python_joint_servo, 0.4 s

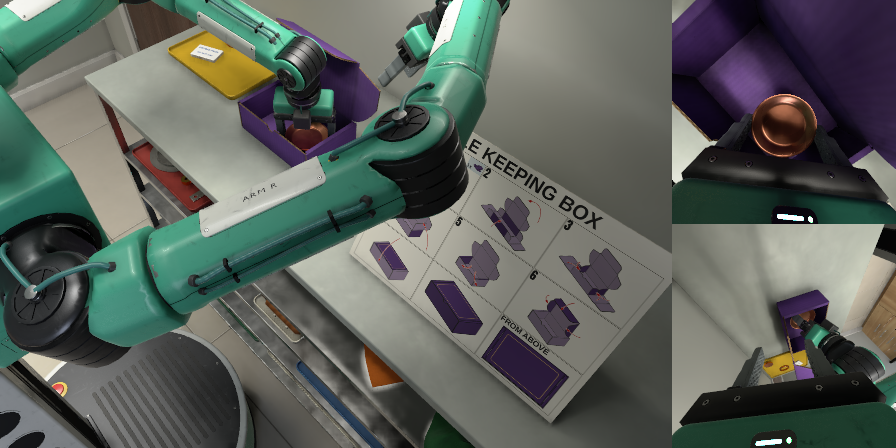R joints 110 26 -112 61 -36 83 -60, 714 -133 215, -18 51 -84, -98 -2 20, 60. L joints 97 13 -104 90 86 -84 120, 611 9 38, 15 15 -98, 68 -73 -1, 90. Torso joints 538. Base. Camera 87 -659 802, 42 46 -78, 74 -67 0
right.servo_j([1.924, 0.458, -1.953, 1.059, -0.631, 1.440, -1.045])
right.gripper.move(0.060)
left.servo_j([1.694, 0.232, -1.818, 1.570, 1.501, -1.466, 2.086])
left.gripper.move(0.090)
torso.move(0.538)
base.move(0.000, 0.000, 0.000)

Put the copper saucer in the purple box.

left.servo_j([1.660, 0.230, -1.828, 1.560, 1.472, -1.439, 2.097])
left.gripper.move(0.080)
